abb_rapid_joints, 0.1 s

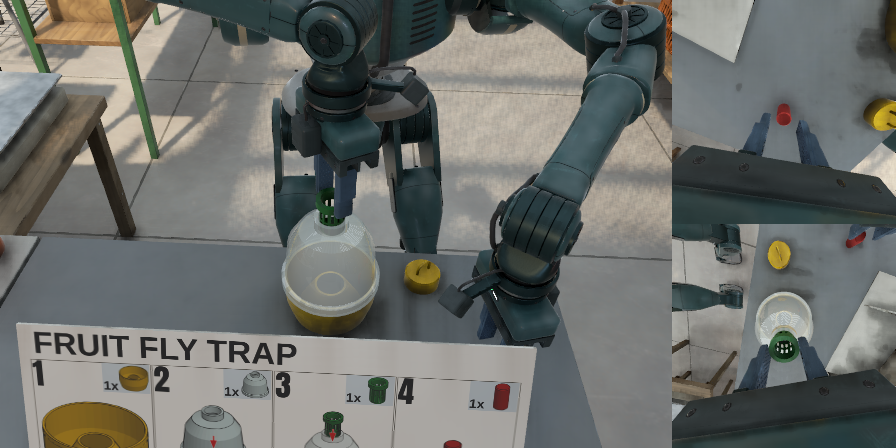R joints 122 30 -111 97 -64 83 132, 452 -116 207, 0 -1 -100, 94 33 0, 39. L joints 96 8 -111 53 -73 78 -43, 588 68 61, 0 0 -100, -100 -8 0, 37. Torso joints 328. Base. Camera 952 -184 643, -71 10 -69, 13 99 2
T_ROB_R: MoveAbsJ [121.6,29.7,-111.1,97.3,-63.7,83.4,131.6], vmax, fine, tool0;
T_ROB_R: g_MoveTo 39.2;
T_ROB_L: MoveAbsJ [95.9,8.0,-111.0,53.5,-72.8,77.7,-42.8], vmax, fine, tool0;
T_ROB_L: g_MoveTo 37.1;
Set_torso [328.0];
Set_base [0.0,0.0,0.0];

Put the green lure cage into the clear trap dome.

T_ROB_R: MoveAbsJ [120.3,29.9,-111.9,98.4,-65.2,81.6,132.2], vmax, fine, tool0;
T_ROB_R: g_MoveTo 30.6;
T_ROB_L: MoveAbsJ [95.1,7.8,-111.2,53.2,-73.2,77.0,-42.9], vmax, fine, tool0;
Set_base [-0.2,0.0,0.0];
